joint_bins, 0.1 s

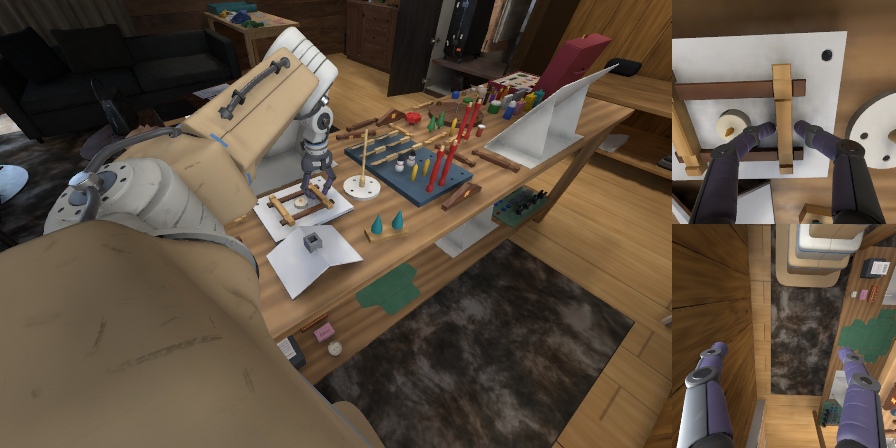R joints 148 16 -120 99 -71 50 78, 367 -177 304, 0 0 -100, 0 100 0, 126, tips 0 -74 146, 0 74 147. L joints 106 31 134 57 49 36 -8, 391 616 32, -1 1 -100, 100 -2 -1, 21, tips 0 20 145, 0 -17 145. Torso joints 439. Base. Head 55 45. Camera 74 69 536, 40 58 -71, 82 -57 0

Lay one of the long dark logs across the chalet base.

128 128 128 128 128 128 128 255 128 128 128 128 128 128 129 128 127 129 128 128 128 53 128 128 128 128 127 128 128 128 128 128 128 128
